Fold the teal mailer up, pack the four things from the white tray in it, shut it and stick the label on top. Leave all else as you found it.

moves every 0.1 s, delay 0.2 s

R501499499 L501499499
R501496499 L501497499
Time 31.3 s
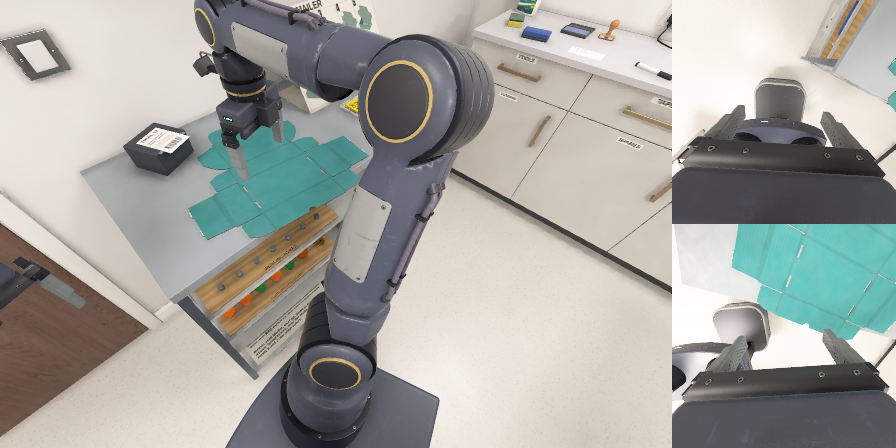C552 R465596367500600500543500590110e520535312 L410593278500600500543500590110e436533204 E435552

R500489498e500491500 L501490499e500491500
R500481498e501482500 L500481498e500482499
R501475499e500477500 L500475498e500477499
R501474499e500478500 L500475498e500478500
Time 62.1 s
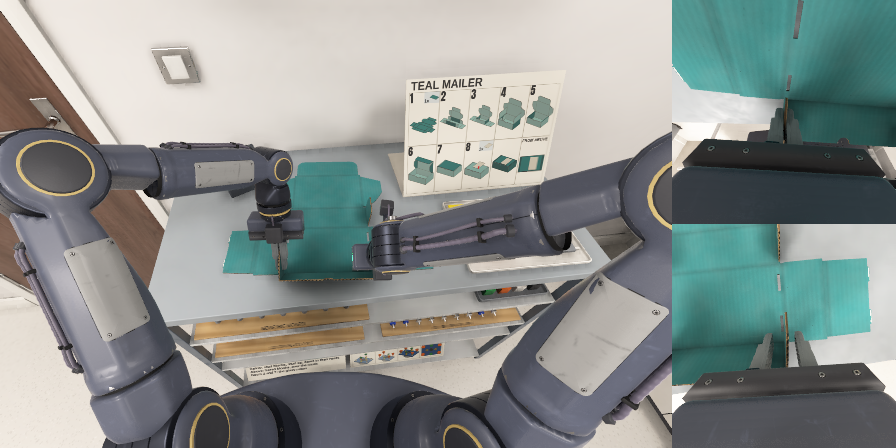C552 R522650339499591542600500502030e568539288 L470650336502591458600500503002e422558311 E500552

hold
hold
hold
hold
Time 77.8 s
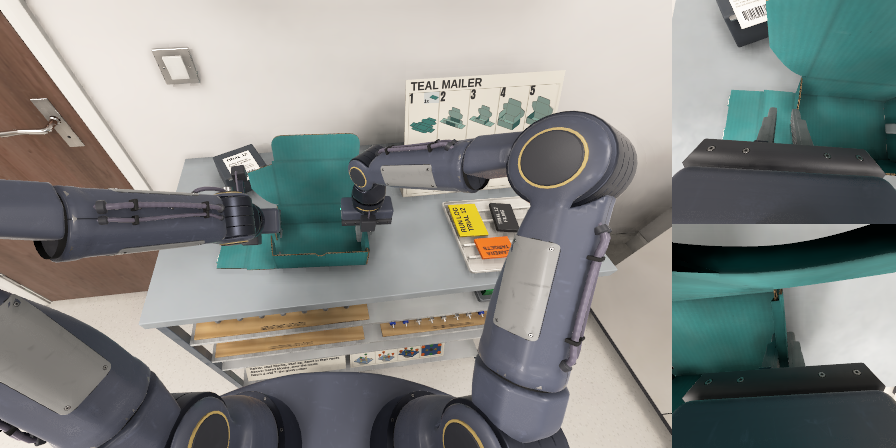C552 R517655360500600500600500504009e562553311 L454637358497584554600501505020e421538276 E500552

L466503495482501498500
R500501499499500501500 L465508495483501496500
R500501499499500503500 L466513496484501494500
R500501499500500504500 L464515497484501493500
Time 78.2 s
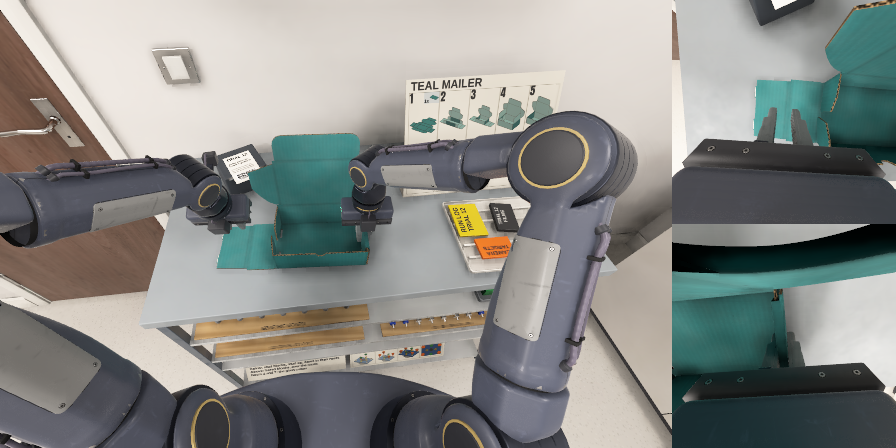C552 R517655360500600500600500504009e562553311 L440638356500595530600499505020e415540277 E500552

R500501499500500504500 L465516497485502492500
R500501499499500504500 L470519498487501494500
L478523498490501497500
L488527499
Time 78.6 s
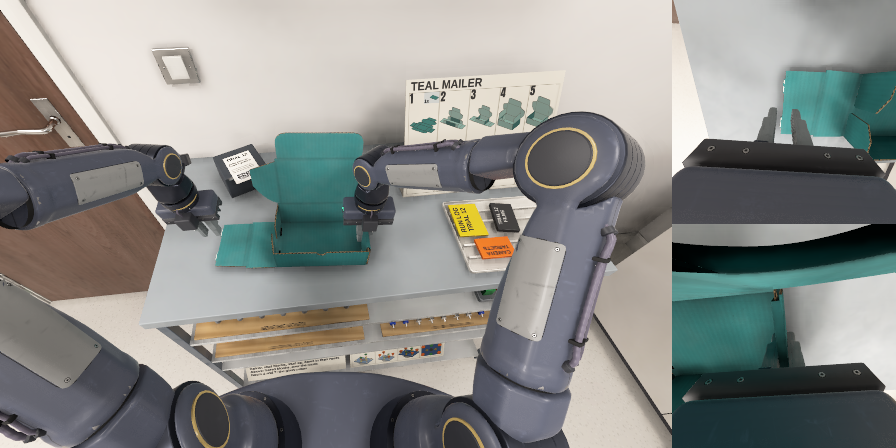C552 R518655359495600500600504504009e565553311 L425645355511599508599488504020e408547285 E500552

L497528499
L508518499500500497500
L516505500500500492500
L520490500501500487500
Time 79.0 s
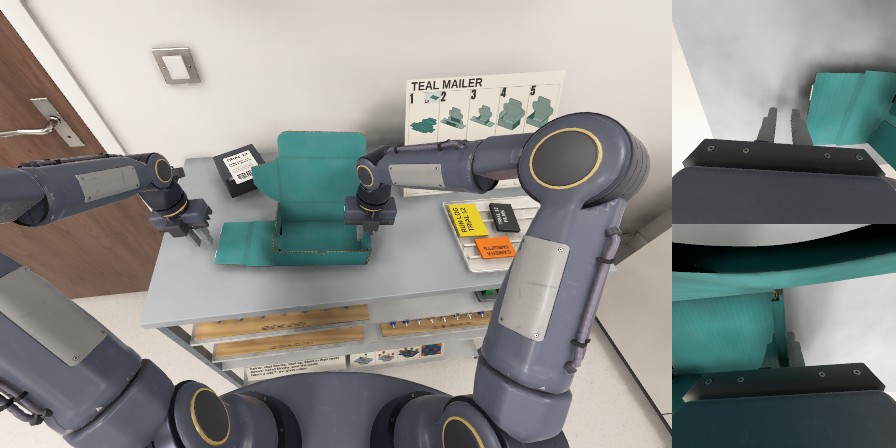C552 R518655360494600500600506504009e565553311 L421656355513599501599487504020e405553291 E500552

L520479500501500484540
L519471500501500483540
R497501498500500500500 L520468500501500483540e490502488
R496501498500500499500 L523471500501500482540
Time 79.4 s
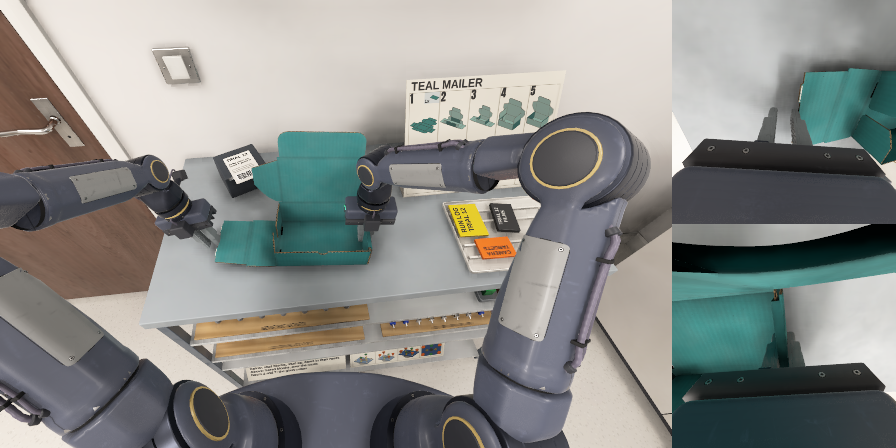C552 R518655360496600500600504504009e565553311 L427651355532595501595468505019e402553288 E500552

R496501498500500499500 L526476500501500481540
R497501498500500499500 L531483501501500481535
R498501499500499499500 L536491501501500481500
L542499501501500481500
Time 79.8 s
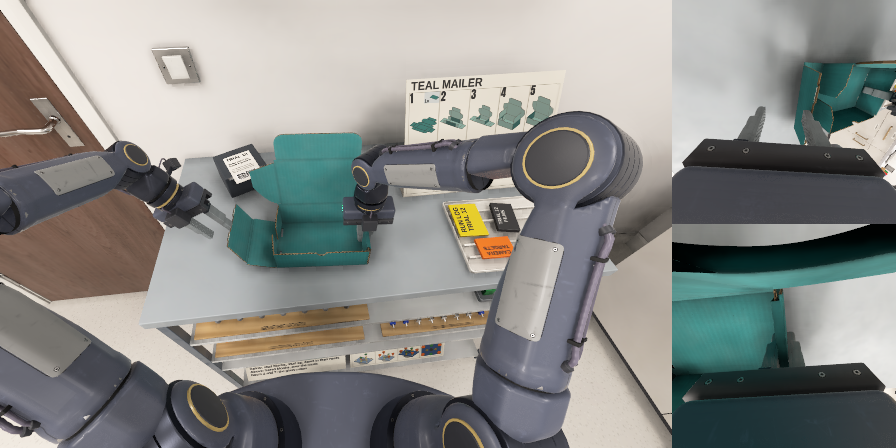C552 R518655360499600500600501504009e562553311 L437639356555583502583444504059e398555285 E500552

L546505501501500481472
L543509501501500484500
L538510501501500487500
L530506501500500495500
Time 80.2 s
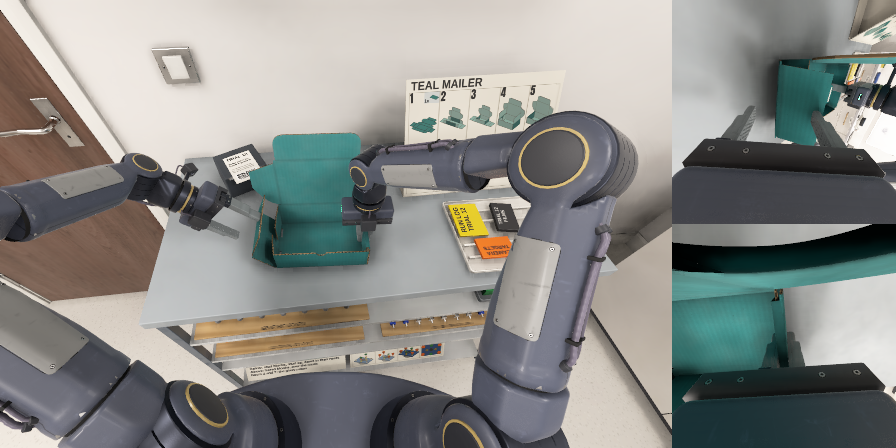C552 R518655360500600500600500505009e562553311 L455640356576565503565424503080e393563290 E500552

L524502500500500503500
L516501499500500511500
L509504499499500517500
L505506499499500519500
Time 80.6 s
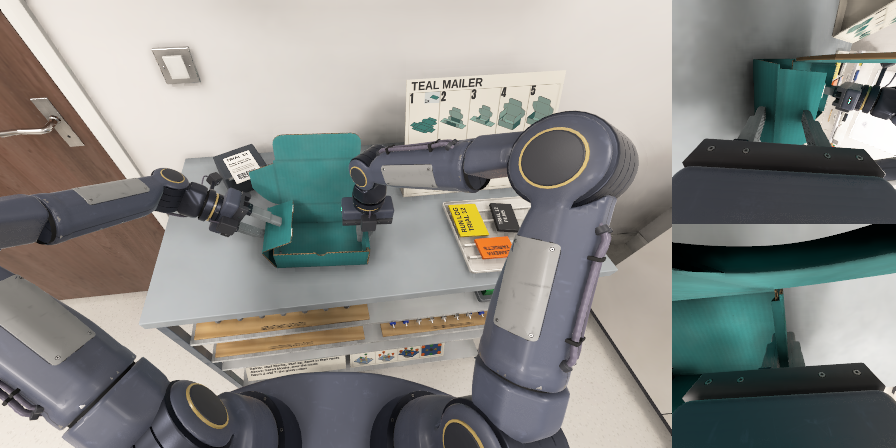C552 R518655360500600500600500505009e562553311 L466642357579562504562421503052e396563294 E500552

L503506499499500519500
L502507499499500519500
L502508499499500519500
L502509499499500520500
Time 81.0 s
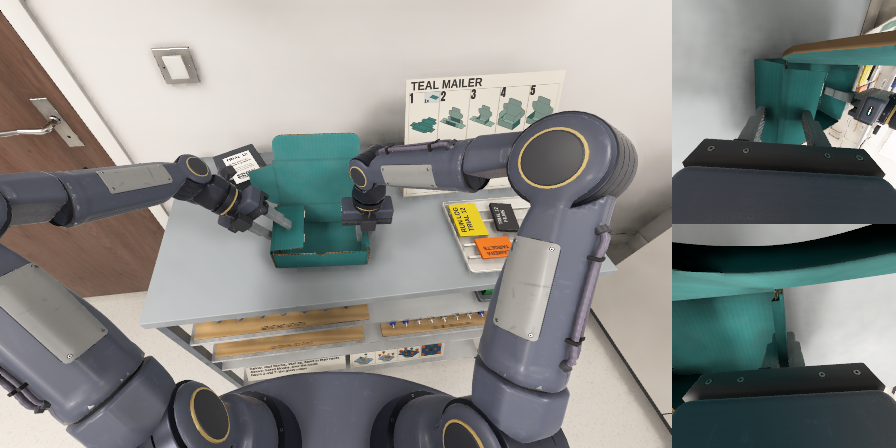C552 R517655360500600500600500505009e562553311 L468644357559580502580441504052e407554296 E500552

L502509500499500520500
L501509500500500520500
L500509499499500519500
L497509498499500518500
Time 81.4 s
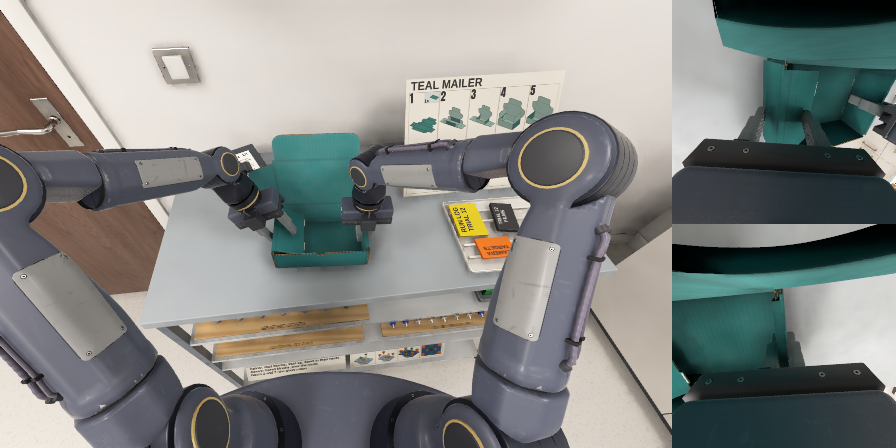C552 R517655360500600500600500505009e562553311 L469648357535594501594465505052e419550299 E500552

L493508499499500518483
L490507499499500516500
L490506499500500513500
L492504499500500508500
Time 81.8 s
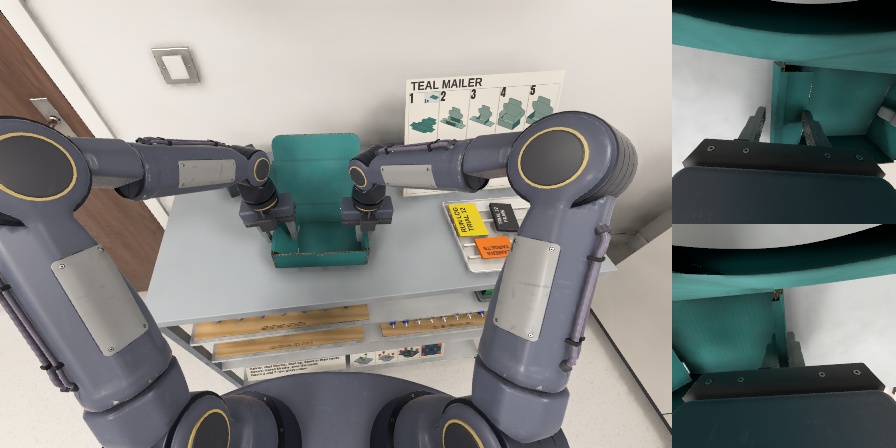C552 R517655360500600501600500505009e562553311 L467651357509600500599491505052e429548302 E500552

hold
hold
L499499499500500500473
hold
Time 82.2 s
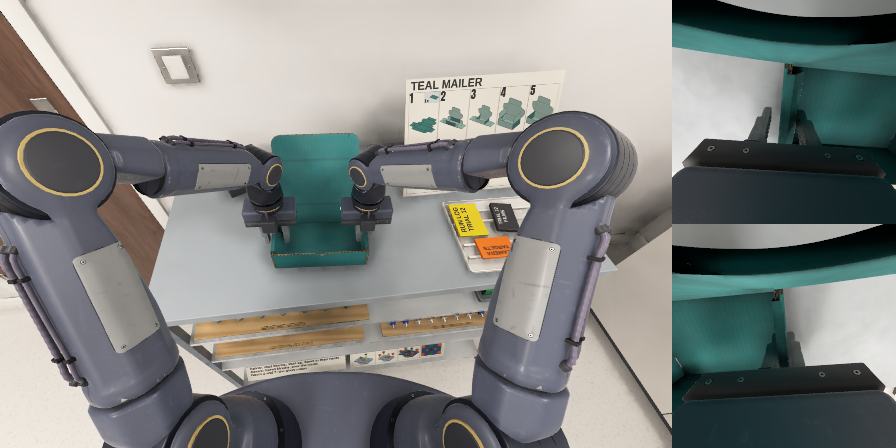C552 R517655359500600501600500505009e562553311 L465653357500600500600500505035e431548303 E500552

hold
hold
L501501499
hold
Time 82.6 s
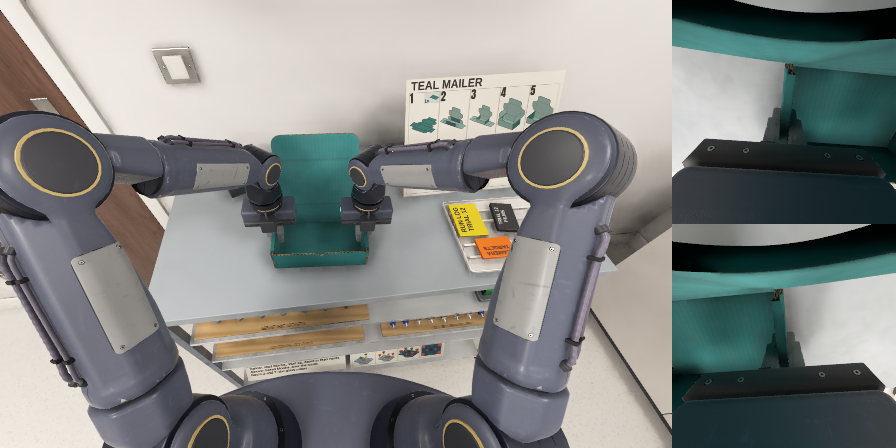C552 R517655360500600501600500505009e562553311 L464653357500600500600500505009e431548303 E500552

L501501499500500500497
L501504499
L501508499
L501512499500500500507
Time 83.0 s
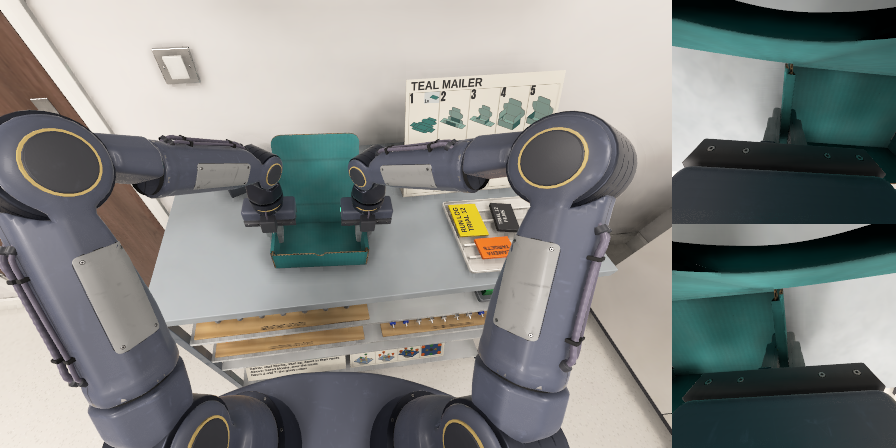C552 R517655360500600501600500505009e562553311 L464653357500600500600500505009e431548303 E500552

L501515499
hold
L501511498
hold
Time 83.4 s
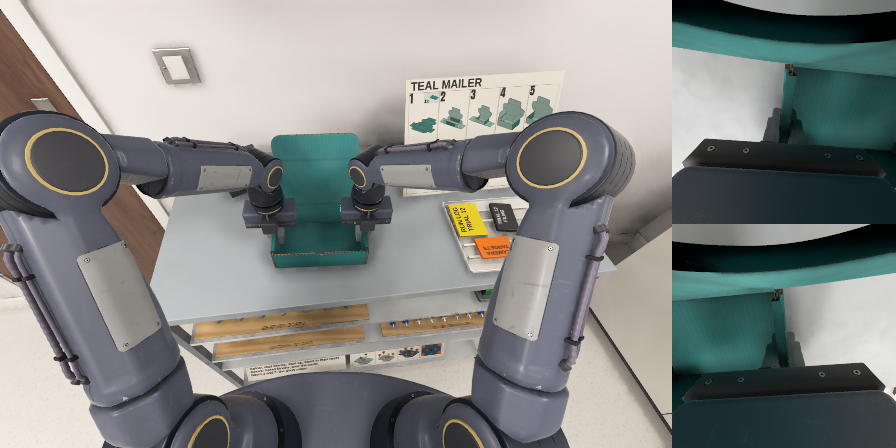C552 R517655360500600501600500505009e562553312 L464655357499600500600500505010e432549305 E500552

hold
hold
R500499499 L500499499500500500500
hold
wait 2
